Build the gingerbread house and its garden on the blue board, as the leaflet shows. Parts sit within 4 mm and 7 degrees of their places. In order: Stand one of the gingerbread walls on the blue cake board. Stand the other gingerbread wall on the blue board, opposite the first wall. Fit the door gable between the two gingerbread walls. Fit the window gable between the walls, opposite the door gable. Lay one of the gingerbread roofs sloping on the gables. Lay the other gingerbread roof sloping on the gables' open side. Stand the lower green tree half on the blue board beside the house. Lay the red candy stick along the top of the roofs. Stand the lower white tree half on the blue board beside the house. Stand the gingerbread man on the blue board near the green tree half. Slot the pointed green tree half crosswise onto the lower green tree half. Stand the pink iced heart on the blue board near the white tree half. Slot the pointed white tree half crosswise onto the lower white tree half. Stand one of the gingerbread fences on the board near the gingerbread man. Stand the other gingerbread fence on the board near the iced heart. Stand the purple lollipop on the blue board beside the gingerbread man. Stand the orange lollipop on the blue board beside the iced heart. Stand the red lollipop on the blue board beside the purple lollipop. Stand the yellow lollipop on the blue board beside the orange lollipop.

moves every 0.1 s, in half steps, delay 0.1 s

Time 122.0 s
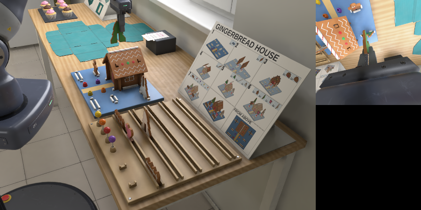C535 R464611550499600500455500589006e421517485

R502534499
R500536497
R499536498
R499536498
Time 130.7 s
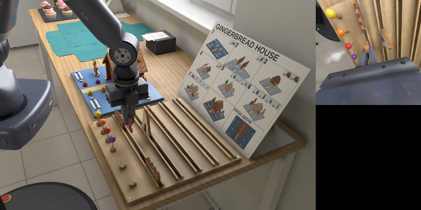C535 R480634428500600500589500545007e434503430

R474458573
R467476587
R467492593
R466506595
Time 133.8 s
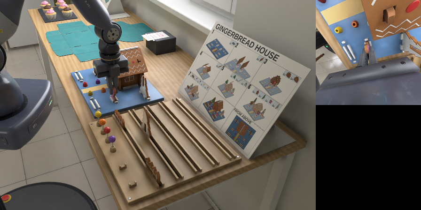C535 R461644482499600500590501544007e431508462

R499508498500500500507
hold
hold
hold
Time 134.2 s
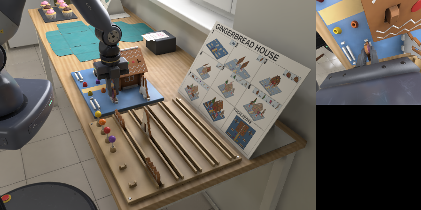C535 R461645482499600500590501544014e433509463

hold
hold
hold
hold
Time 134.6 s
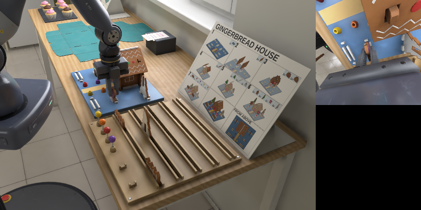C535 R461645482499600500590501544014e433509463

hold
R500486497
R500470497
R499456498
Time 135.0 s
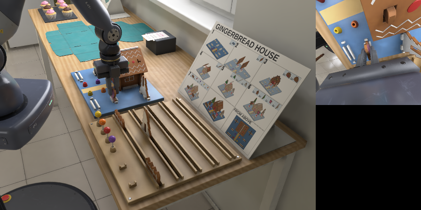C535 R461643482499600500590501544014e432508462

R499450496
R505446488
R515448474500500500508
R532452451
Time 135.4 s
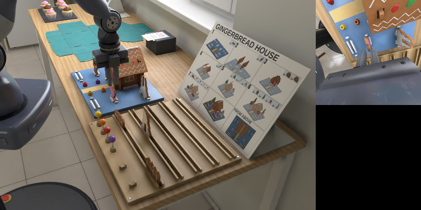C535 R462633480499600500590501544014e425503457

R543458431
R551468416
R556476409
R558482408
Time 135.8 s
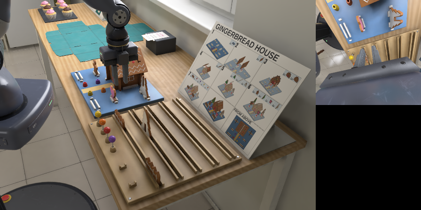C535 R472624465499600500590501544022e423499447

R558486408
R559494406
R558500408
R551506419
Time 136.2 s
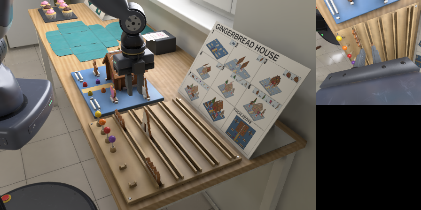C535 R486622445499600501590501544022e428500438

R543510431
R532512451
R519512470
R507506486
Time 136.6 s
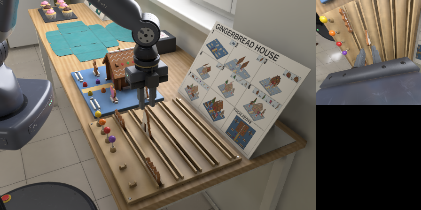C535 R494624432499600500590501544022e435504432

hold
hold
hold
hold
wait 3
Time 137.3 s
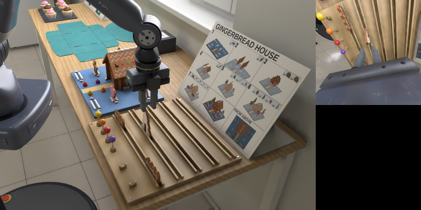C535 R495625431499600500590501544022e436505431

R498512501
R498526501
R499540498
R499548498
R499548498
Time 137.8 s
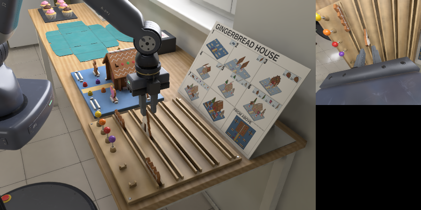C535 R495630431499600500590501544022e440507431

R499538498502500499492
R499526498
R497516500
R498508501
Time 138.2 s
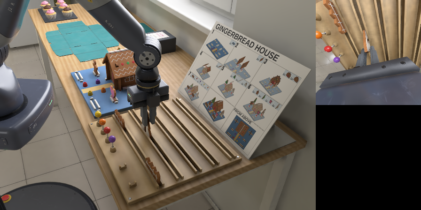C535 R495639431500600501590500544014e445512431

hold
hold
R499498498500498500493
hold
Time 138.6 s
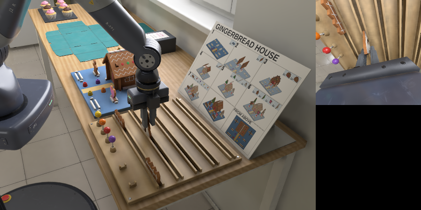C535 R495640431500600501590500544014e446512431

hold
hold
hold
R499498498500502500497
hold
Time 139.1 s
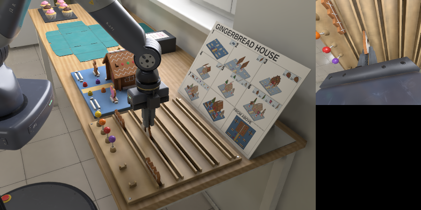C535 R495640431499600501589500545007e446512431

hold
hold
R497490500
R497476500
R497450500
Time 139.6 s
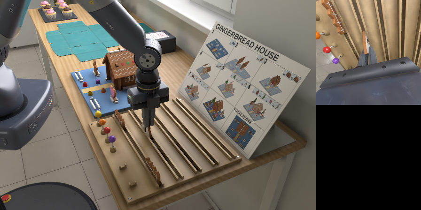C535 R495640431499600501590500544006e445512431

R500428500500498500500
R500422506500492500500
R497428515500484500500
R495438528500474500500
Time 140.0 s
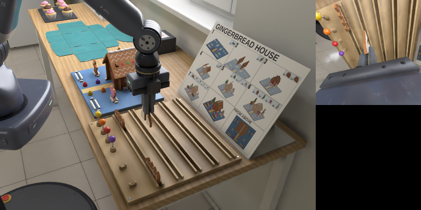C535 R495626432500600500588500547006e437505431

R497448539500466500500
R498458549500462500500
R498464555500462500500
R498472555500462500500
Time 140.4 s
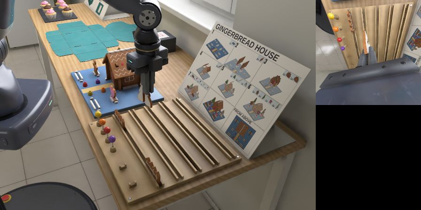C535 R494615440500600500575500566006e430501435

R496478554500462500500
R496482554500464500500
R498486555500464500500
R498490555501462502500
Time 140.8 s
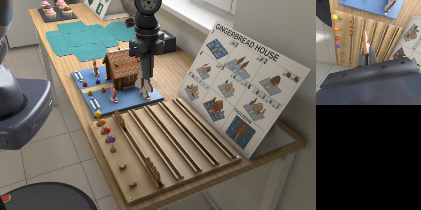C535 R494610452500600500553500585006e427500439

R498492555501462502500
R498494555502462499500
R496496554502464499500
R496498554500464500500
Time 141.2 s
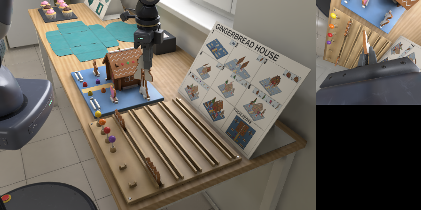C535 R494608465500600500527500596006e427500444

R499500554500462500500
R498502555500462500500
R496504554501464502500
R496504554501464502500
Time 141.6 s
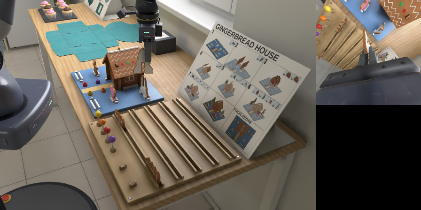C535 R493608477500600499499501600006e428502449

R498504552502462499500
R497506548502462499500
R497506539500464500500
R498506528500472500500
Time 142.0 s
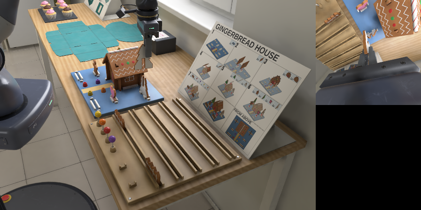C535 R493610488500600500470500596006e430505455

R499504517502480499500
R500502506502488499500
hold
hold
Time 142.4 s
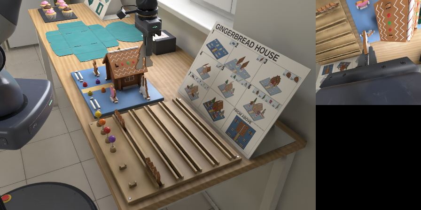C535 R493611493500600500455500589006e431506457

hold
hold
hold
R497498497
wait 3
R499510496500500503500
R498524494
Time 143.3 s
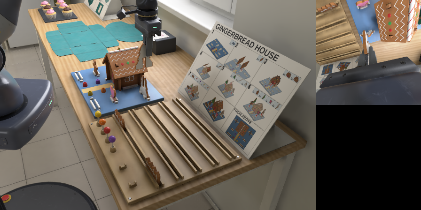C535 R493611493500600500455500589006e431506457

R497534497498502501500
R499536498
R499536498
R497536497
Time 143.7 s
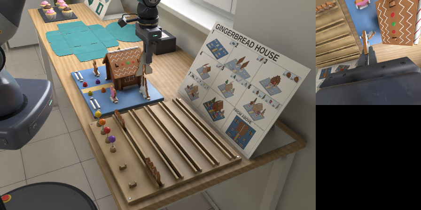C535 R493619493498600499456500590006e434509459

R497536497
R499536498
R499532498
R499530498
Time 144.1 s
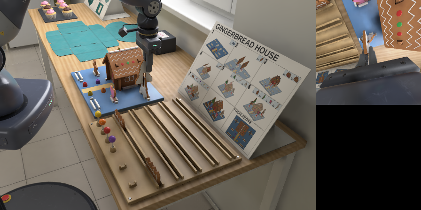C535 R493627492498600499456500590006e437512461

R499526498
R499526498
R499528498
R499530498
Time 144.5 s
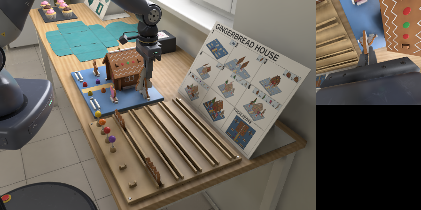C535 R493634493499600499456500590006e440515462

R499528498
R499522498
R499514498
R499508498502500499508
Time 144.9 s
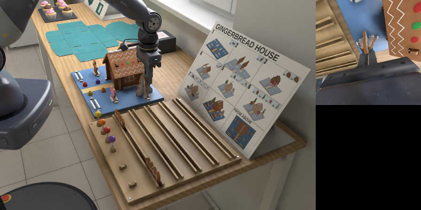C535 R493639493498600499456500590006e443518464

R499502498
hold
hold
hold
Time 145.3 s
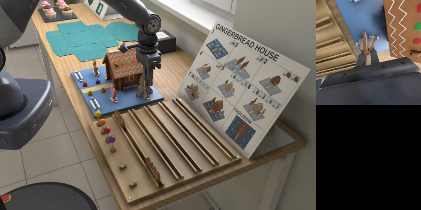C535 R493640493499600500456500590014e444519464

hold
hold
hold
hold
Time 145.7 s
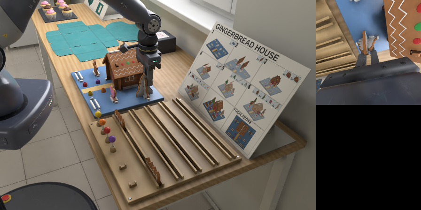C535 R493640493499600500456500590014e443519464

R499484498
R499466498
R499440498
R499418496
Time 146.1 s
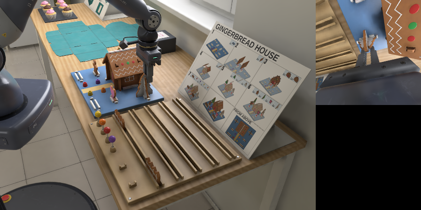C535 R493636493499600500456500590014e442517463

R496420493500508500500
R494438487498516501508
R489458478498526501500
R484470466500534500500
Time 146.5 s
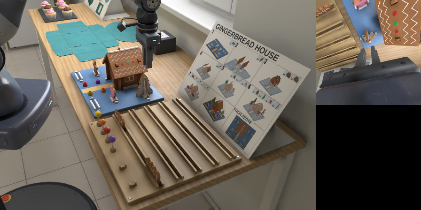C535 R492620491499600499463500593022e435509459

R480480459500538500500
R479490457500538500500
R477500459500538500500
R478504456500536500500
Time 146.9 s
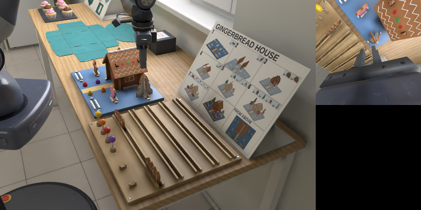C535 R488617483499600500491500600022e430505454

R479510457500536500500
R479516457500538500500
R479520457500538500500
R479520457500536500500
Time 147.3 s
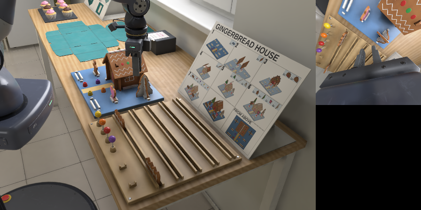C535 R484620474499600500519500598022e428502450

R479522457500536500500
R478526456499538498500
R479528457499538498500
R479528457500536500500
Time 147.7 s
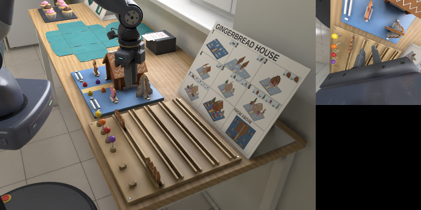C535 R479625464499600500546501589022e428501447

R479526457500536500500
R478526456500538500500
R479526457500538500500
R480526459500536500500
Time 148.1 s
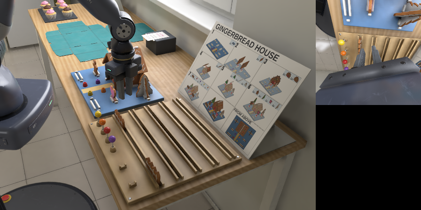C535 R475631455499600500569500572022e430502443

R482522460500536500500
R484518466499536498500
R487516476499530498500
R491512487500520500500
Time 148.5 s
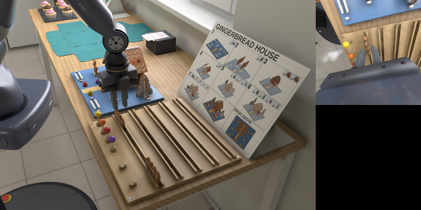C535 R471636448500600500586500551022e432503440

R495506494500510500500
hold
hold
hold
hold
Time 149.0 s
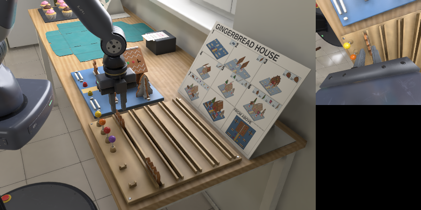C535 R470638446500600500589500545022e433503439

hold
R500500500
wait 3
R499512498
R500526500
R500534500
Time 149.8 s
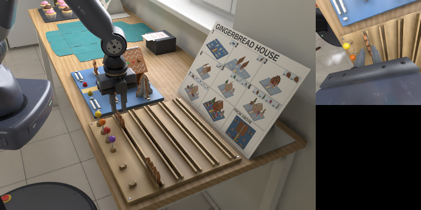C535 R471639447500600500589500545022e434504440

R499536498500500500492
R499528498
R499518498
R499510498
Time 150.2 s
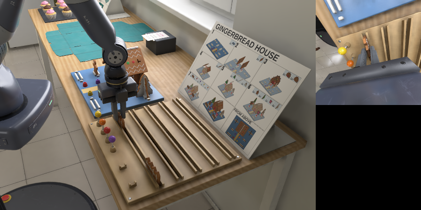C535 R471646447499600500589501545014e440508441

hold
hold
R499498498500500500492
hold
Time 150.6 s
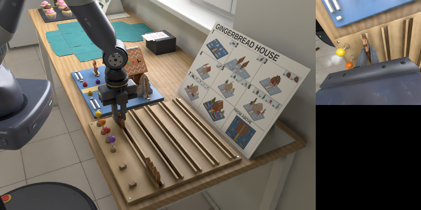C535 R471647447499600500589501545014e441509441

hold
hold
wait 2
R498488501
R498478501
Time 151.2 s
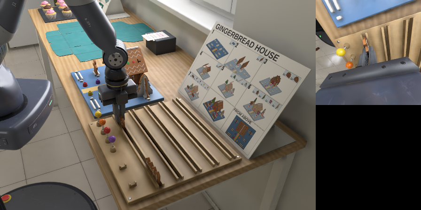C535 R471647447499600500589501545007e441509441

R499462498
R497452500
R491450508
R484456522
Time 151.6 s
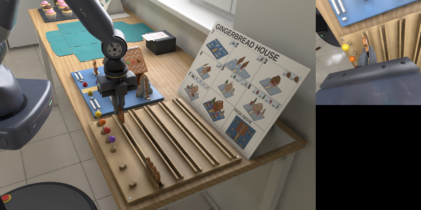C535 R470639447499600500589501545007e435505440

R470464545
R457472564
R448480577
R445486583
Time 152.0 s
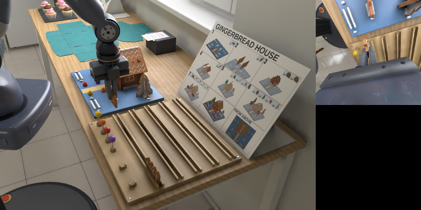C535 R463631458500600500589501545007e425499444

R443492587
R443494587
R442500585
R442504585
